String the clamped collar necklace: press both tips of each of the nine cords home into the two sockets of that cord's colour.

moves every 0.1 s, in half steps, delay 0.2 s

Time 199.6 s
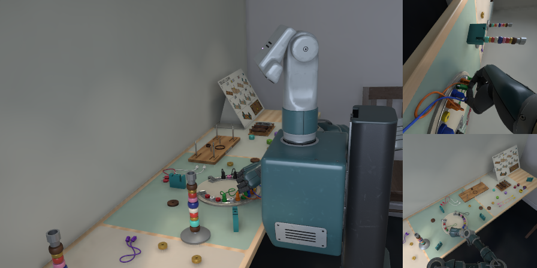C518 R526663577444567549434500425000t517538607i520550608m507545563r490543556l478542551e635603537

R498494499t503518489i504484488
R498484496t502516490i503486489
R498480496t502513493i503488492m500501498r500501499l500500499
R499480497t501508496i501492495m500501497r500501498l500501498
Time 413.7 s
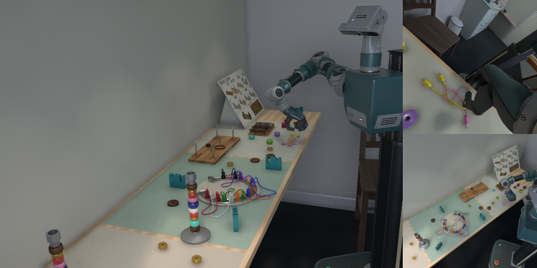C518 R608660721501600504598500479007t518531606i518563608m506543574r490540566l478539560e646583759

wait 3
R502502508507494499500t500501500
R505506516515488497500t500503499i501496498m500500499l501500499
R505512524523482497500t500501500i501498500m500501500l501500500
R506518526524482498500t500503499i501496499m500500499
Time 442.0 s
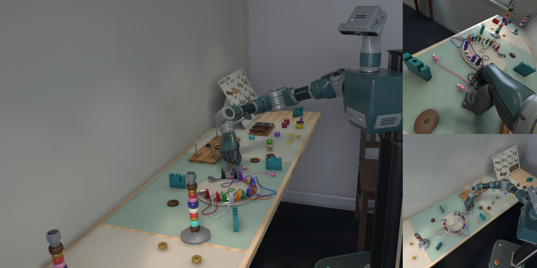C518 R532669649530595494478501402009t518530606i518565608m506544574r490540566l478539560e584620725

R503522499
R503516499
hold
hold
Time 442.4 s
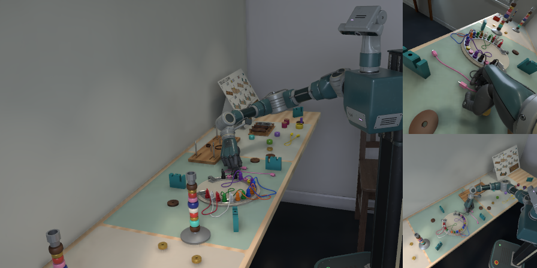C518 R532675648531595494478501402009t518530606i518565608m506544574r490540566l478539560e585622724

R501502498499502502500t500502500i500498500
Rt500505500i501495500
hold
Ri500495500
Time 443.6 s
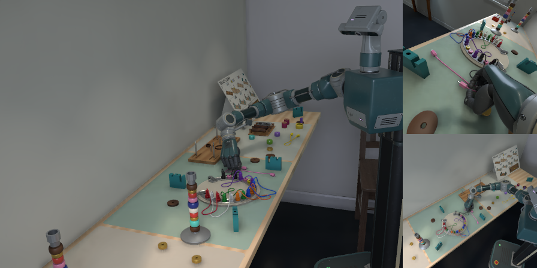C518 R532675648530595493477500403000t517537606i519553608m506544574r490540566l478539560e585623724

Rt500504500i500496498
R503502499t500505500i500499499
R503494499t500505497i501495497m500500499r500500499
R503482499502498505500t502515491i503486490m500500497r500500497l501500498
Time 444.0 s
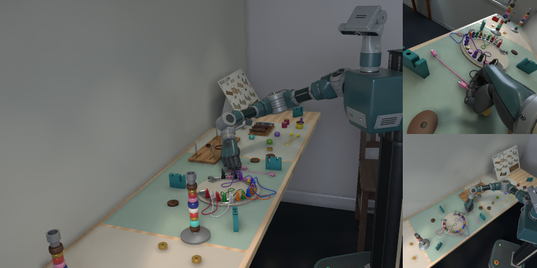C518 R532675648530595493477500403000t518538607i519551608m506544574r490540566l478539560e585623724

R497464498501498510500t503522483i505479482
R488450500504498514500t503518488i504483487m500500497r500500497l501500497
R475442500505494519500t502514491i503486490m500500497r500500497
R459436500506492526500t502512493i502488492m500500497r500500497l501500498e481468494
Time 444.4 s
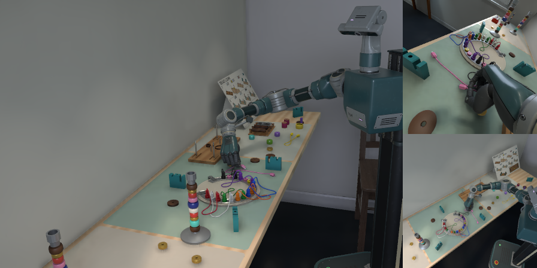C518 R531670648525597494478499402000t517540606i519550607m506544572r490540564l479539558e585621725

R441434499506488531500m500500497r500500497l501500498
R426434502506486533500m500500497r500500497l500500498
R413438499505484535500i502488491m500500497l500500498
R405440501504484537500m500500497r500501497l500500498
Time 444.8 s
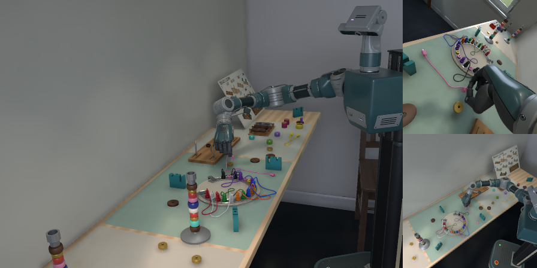C518 R520658649507600499485500401000t517540607i520550608m506544568r490540560l479539555e582615724

R404444499503482539500t502514491i502486490m500500497l500501498
R409446499503482539500m500501498
R419450489502482538500t503516489i503484488m500501498r500501499l500501499e471474458
R433456480500482537500t503518487i504482486r500502499l500501499
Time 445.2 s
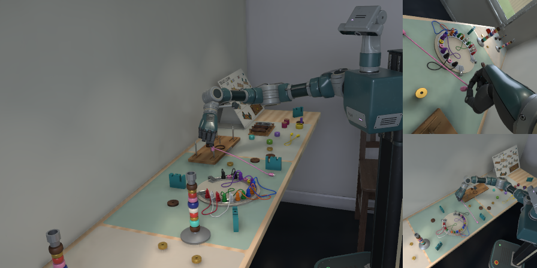C518 R499646649481598500498499400000t517540606i520550608m506544564r490540557l478540552e575611715

R458468472500482537500t503521485i504480484
R485480466498482536500t503517488i504484487r499501499l500501499
R520500465497484533500t502513492i503487491m500501499r499501499l500501499
R547514465497484530500i503488491
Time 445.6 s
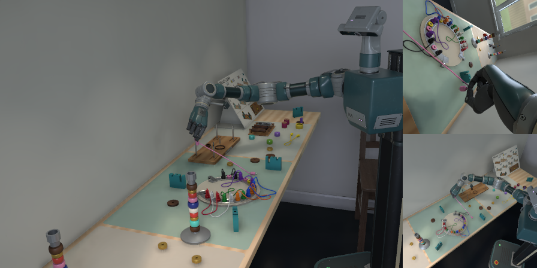C518 R485638644457590495511500401000t517540606i519550608m506545562r490542556l478541551e570607708

R576530467496486528500
R595540471494486527500t502513492m500500501
R603548473494488522500t502514491i503487490
R597548470494488519500t502513492i503488491e550528549
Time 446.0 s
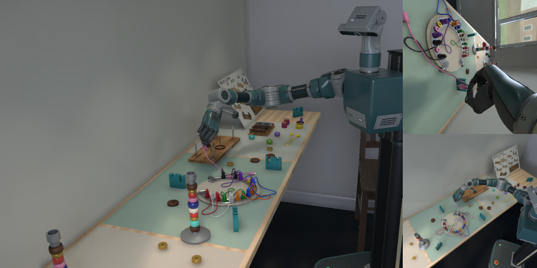C518 R496641637440579487522501402000t517540607i519550608m506546562r490543555l478542551e576613716

R582546461496490516500
R564540456497492514500
R543534453497496510500
R524526454497496505500
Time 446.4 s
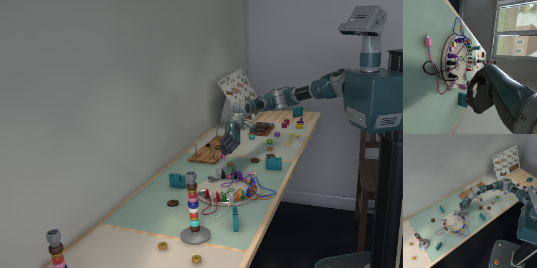C518 R514651631431569479529500404000t517540607i519550608m506546563r490543555l478542551e586620727

R511518460
R503512470
R501506482
R500502491
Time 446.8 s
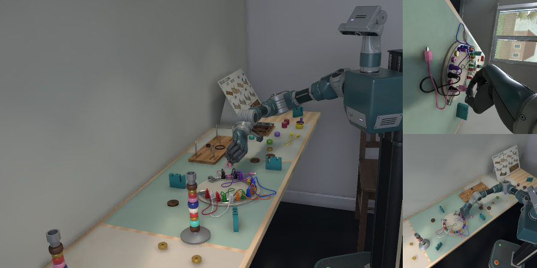C518 R518656622429567476531500405000t517540607i519550608m506546563r490543555l478542551e587625724

hold
hold
R503498499
hold
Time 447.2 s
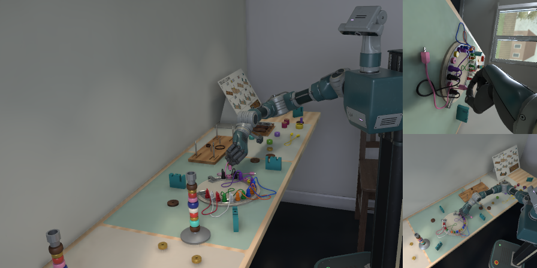C518 R518656620429567477531500405000t517540607i519550608m506546563r490543555l478542551e586626722

hold
hold
hold
hold
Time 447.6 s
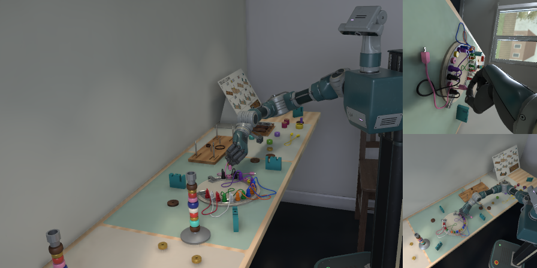C518 R518656621429567476531500405000t517540607i519550608m506546563r490543555l478542551e586626723

R501504498
R500510496502500501500
R500514496
R500512496
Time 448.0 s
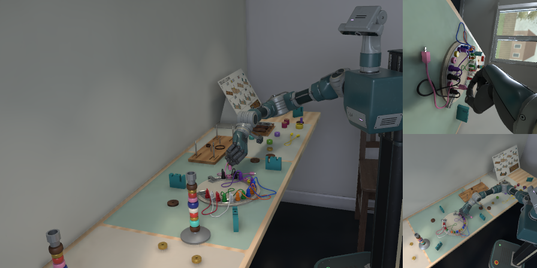C518 R518657621429567477531500405000t517540607i519550608m506546563r490543555l478542551e586626723

R499510497
R501508498
R501508498
R501506498
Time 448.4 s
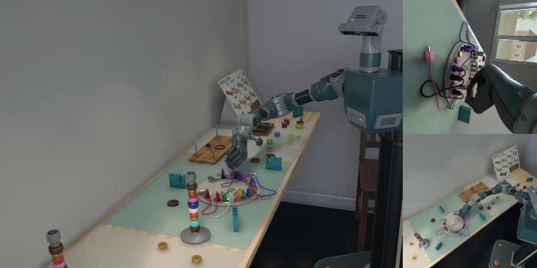C518 R517660620429567477531500405000t517540607i519550608m506546563r490543555l478542551e586627722

R502506497
R502504497
R502504497
R501506498
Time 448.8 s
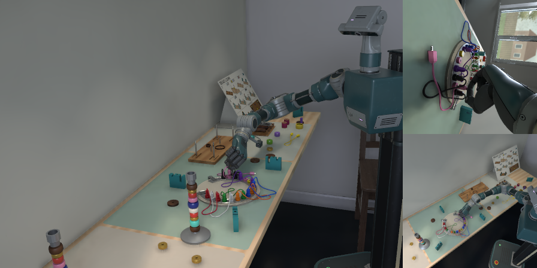C518 R517661620429567477531500405000t517540606i519550608m506546563r490543555l478542551e586627721

R503510499
R502514501
R502516501t502514491i503486490
R502518501t503516489i504484488
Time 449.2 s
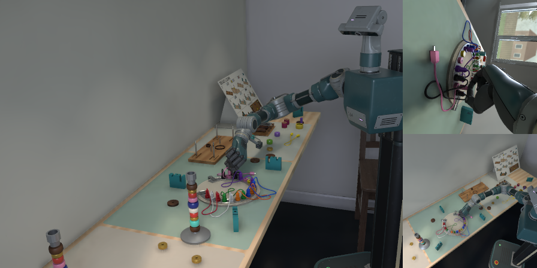C518 R517662620429567477531500405000t517540606i519550608m506546563r490543555l478542551e586628721

R502518501t503519487i504482486
Rt504520486i505481485
Rt503519487i504482486m500499501r500500501l501499501
hold
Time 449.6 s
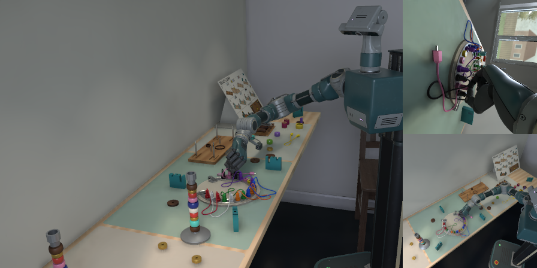C518 R517663620429566477531500405000t517540606i519550608m506546563r490543555l478542551e586628721

R504514500t504520486i505481485
R503524502m500500501r500500501
R502534504t504521485i505480484
R502536504
R506538506t504522484i505479483
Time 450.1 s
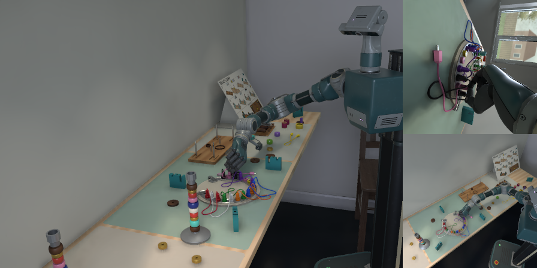C518 R516664620429566476531500405000t517540606i519550607m506545563r490543556l478541552e586629721

hold
R509534505i505479483
R510520503t504523483i505478482
R509506500m500500499r500500499
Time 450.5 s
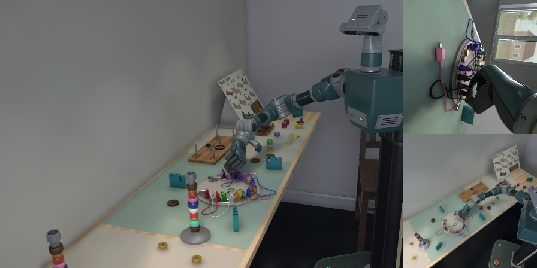C518 R516665620428565476531499405000t517540606i519551607m506545564r490543557l478541552e586629721

R508494498t505524482i506478481
R508488498i506477480
R505488498t505524481
Rt504523482i505478481r500501499l500501499
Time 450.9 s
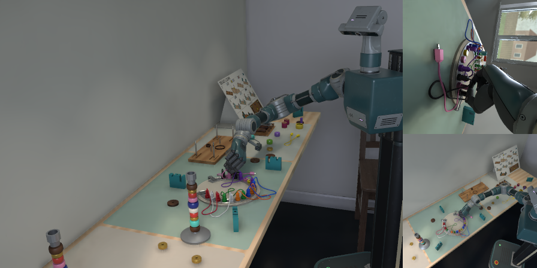C518 R516664620429567477531500405000t517540606i519550608m506545563r490543556l478541552e586629721

Rt504520486i505481485m500501499
Rt503516490i504485489m500501498r500501498l500501498
Rt502513492i503487491
R503498499t502508494i502493494m500499502r500499501l500499501
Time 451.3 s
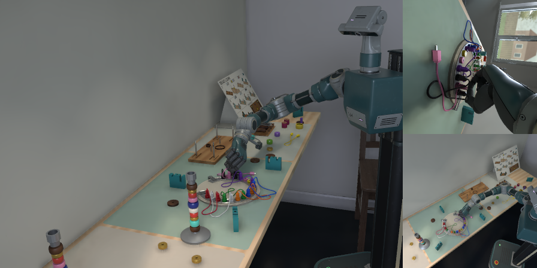C518 R517663620429567477531500405000t517540606i519550608m506545563r490543556l478542551e586628721

Rt501498499i500505498m500497505r500498506l501497504
Rt501491501i499513500m500498512r500497509l501497509
R503496499t501489501i498514500r500498506
R503490499t500491502r500500502
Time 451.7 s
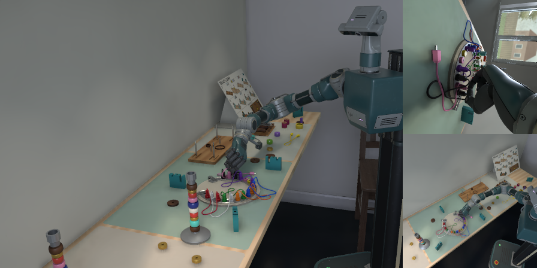C518 R517663620429567477531500405000t517539606i519552607m506544564r490542557l478541551e586628721

R503480499501502498500t500497499i499504500m500501502r500500502
R506474501501504494500t500500499l500500501
R510472503503506486500i500499500r500500502
R514474508507512476500r500500502
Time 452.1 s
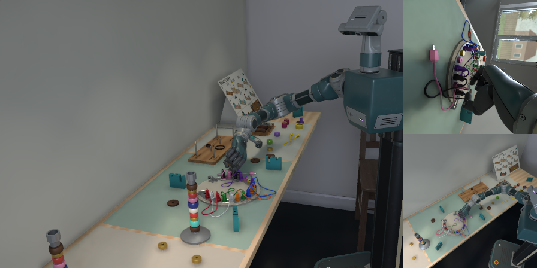C518 R517661620429567477531500405010t518529607i517565607m507543574r490541563l478539559e586627721

R516476512508516465500
R522486517508520457500
R529496521509524448500
R534504526507526442500
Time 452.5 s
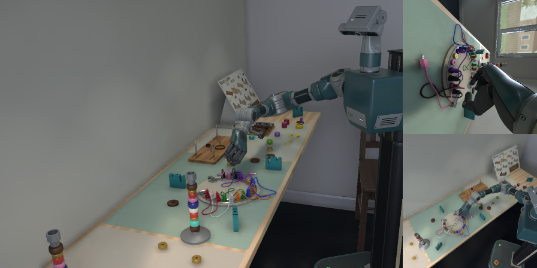C518 R519656622439578485523500403010t518529606i518565607m507544574r490540566l478539559e583624721

R534506529504526440500e490482497
R534508529502526439500
R534510529499526440500
R532516525497524445500
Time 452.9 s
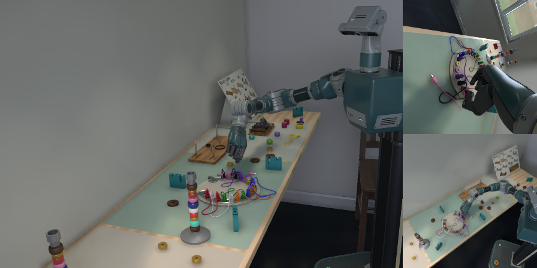C518 R526657629473596498506500400010t518529606i518565607m507544574r490540566l478539559e581620720

R526522524495522451500
R520524518493518459500
R516522512495514468500
R512522507497510477500
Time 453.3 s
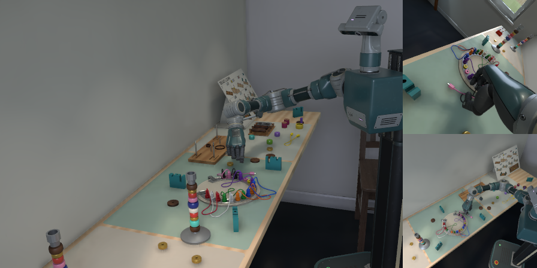C518 R534660634512599499488500401010t518529606i518565607m507544574r490540566l478539559e581620720

R508520502498506487500
R503514502
hold
R501500498500500500500
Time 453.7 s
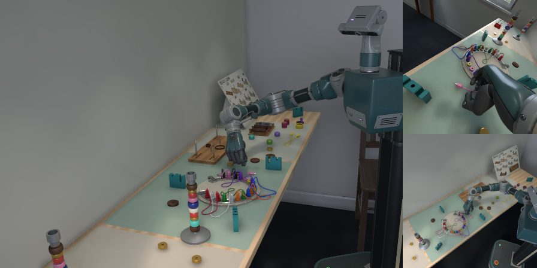C518 R537665636529595494480500402010t518529606i518565607m507544574r490540566l478539559e583623720

hold
hold
hold
R504500493500498500500
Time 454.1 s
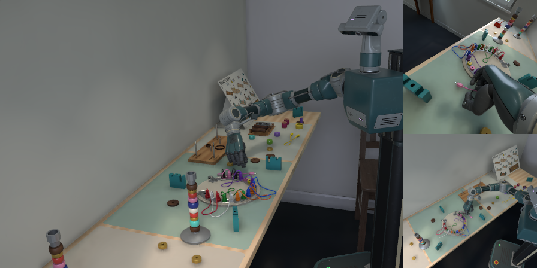C518 R537666637530595494479500402010t518529606i518565607m507544574r490540566l478539559e583623720

R505504487500496500500
R506510481500494500500
R506514481500494500500
R507520483
R505526487500498500500
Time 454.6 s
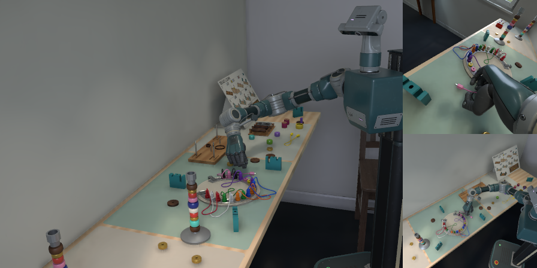C518 R537667634530595494482500402010t518529606i518565607m507544574r490540566l478539559e582624718

R504530493
R502528497
R503524499
R503516499e498500499
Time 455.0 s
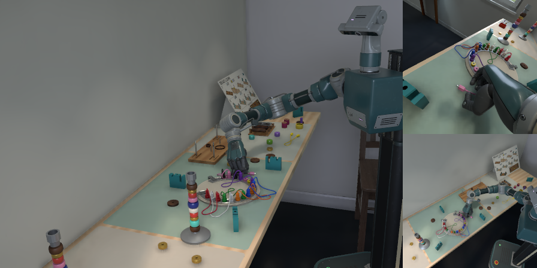C518 R538672632531595495484500401010t518529606i518565607m507544574r490540566l478539559e582627716

R503508499
hold
hold
R501504498t499504501i500495501
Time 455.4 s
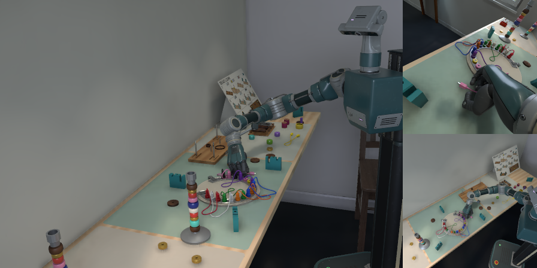C518 R538675632531595495484500401009t518529606i518565607m507544574r490540566l478539559e582627716

R501502498
Ri500495500
Rt500503500i501494500
hold
Rt500502500i501495500
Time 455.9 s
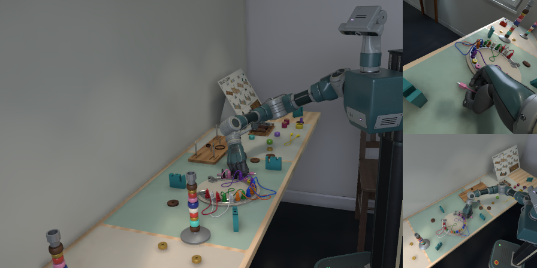C518 R538675632530595495484500401004t518532606i518560608m507544574r490540566l478539559e582627716

Rt499502500i500495499
Rt499503501
Rt499503500i500497500
Rt500503500i501496499
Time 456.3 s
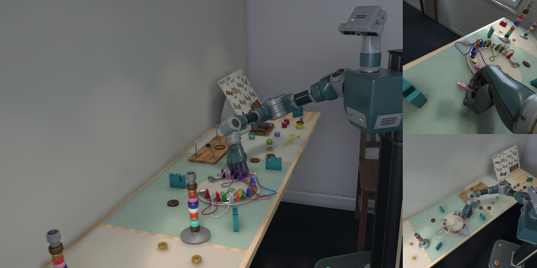C518 R538675632530595495484500401000t518535606i519554608m507544574r490540566l478539559e582627716

Rt500503500
Rt500504500i501496499
hold
Rt500500499i500499499
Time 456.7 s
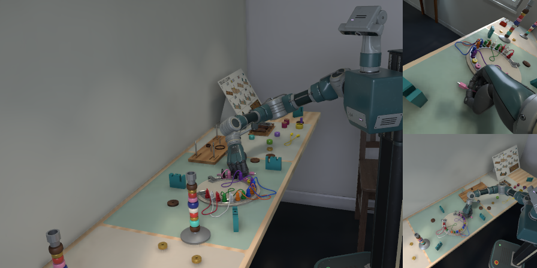C518 R538675632530595495484500401000t518537606i520551608m507544574r490540566l478539559e582627716

Rt501511493i502489492m500500498r500500498l501500499
Rt502520487i504481485m500500497r500500497l501500497
R503492499501500503500t503526482i505478480m500500497
R503480499502500505500i505479482m500500497r500500497l501500497
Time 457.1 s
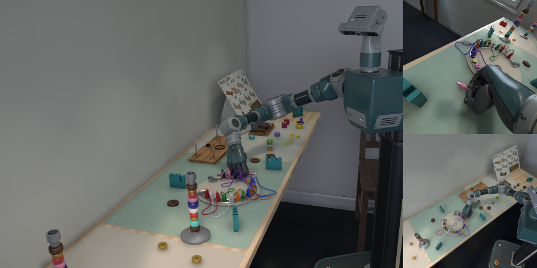C518 R538675632531595495484500401000t518538606i519550607m507544573r490540565l479539559e582627716

R504466498502500508500t503523484i505480483m500500497r500500497
R504458498502504513500t503519488i504483487m500500497l501501498
R505452496504508521500t502515491i503486490m500500497r500500497l500500498
R507450492508514527500t502512493i503488492m500500497l500500498
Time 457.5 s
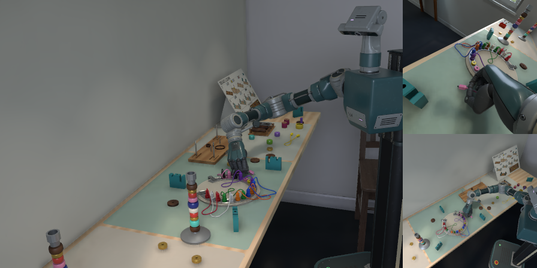C518 R538670632525597496483500401000t518540606i520549607m507544568r490540561l479539555e582625718

R510458487509520533500m500500497r500501497l500500498
R512466484511526538500m500500497l500501498
R514476483515530543500r499501498
R516482479518534545500m500501498r499501498l500501499
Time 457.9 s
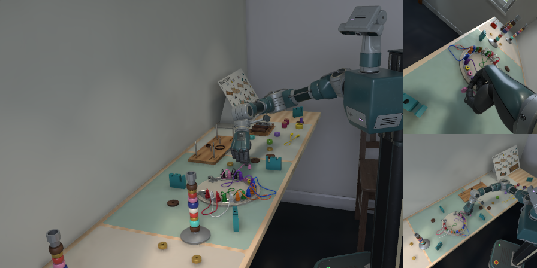C518 R538662631506600499472501404000t518539606i519549608m507544565r491541558l479540553e583621722

R516486477521536544500t502514491i503487490l500501499
R515486474524538543500t502517490i503485488r500502499
R515488474529538542500t503519488i504483486
R514488471532538541500t503521486i504481484l500501500
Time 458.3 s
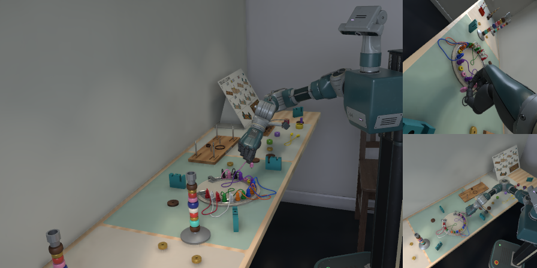C518 R540658627476596514450501413000t518539606i519549608m507545563r490542556l478541551e583621722

R510490471532536537500t504523483i505479481
R504494472531532531500t504525481i506477479
R493500471527528525500
R484506468523522520500
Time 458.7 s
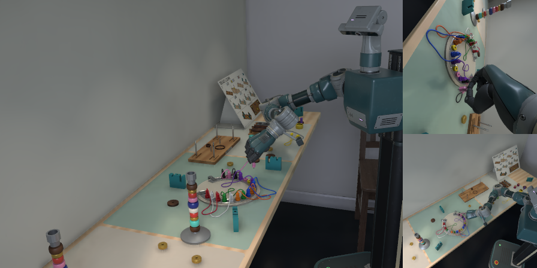C518 R541656623458581541430500429000t518540606i520549608m507545563r490543556l478542551e575625705

R477510468518516513500t504524483i506479481
R475512472512508507500t503520486i504482484m500501499r500501499l500500499
R476510477505504503500t502516490i503485488m500501498r500501498
R480508482t502513492i503488491
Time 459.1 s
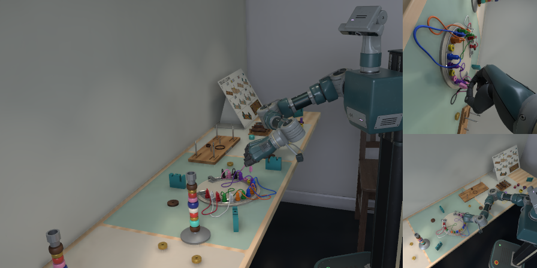C518 R536657617456567559420500440000t518540606i519550608m507545562r490543556l478542551e570627685

R489504487m499500500r499500500
R495500493
Rm500499501r500500501l501500501
hold
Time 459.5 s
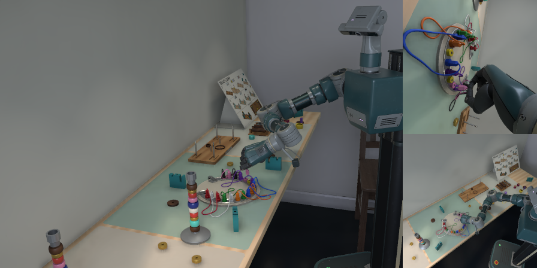C518 R533658614456567560420500441000t517539606i519550608m506546561r490544555l478542550e570627682

R503500499
hold
hold
Rm500500501
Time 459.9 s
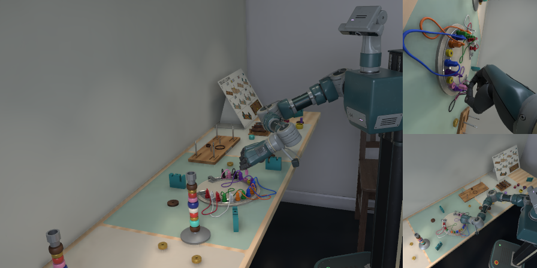C518 R533658614456567560420500440000t517539606i519550608m507545562r490544556l478542551e570627682

hold
hold
hold
R496502502
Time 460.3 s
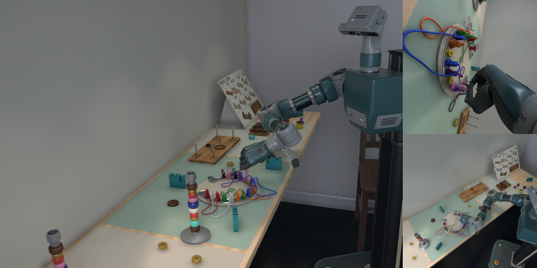C518 R533658614456567560420500440000t517539606i519550608m507545563r490544556l478542551e570627682

R493506505
R495508504
R499508502
R500506500e499496502
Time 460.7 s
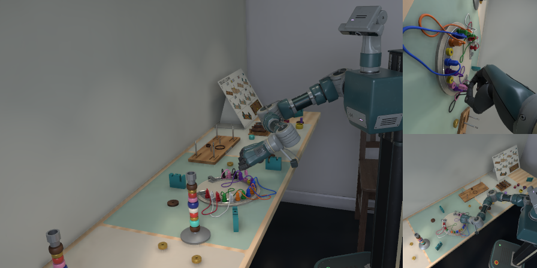C518 R532659615456567560420500440000t517539606i519550608m507545563r490544556l478542551e570627683

R500506500
R501504498
R501506498
R501504498
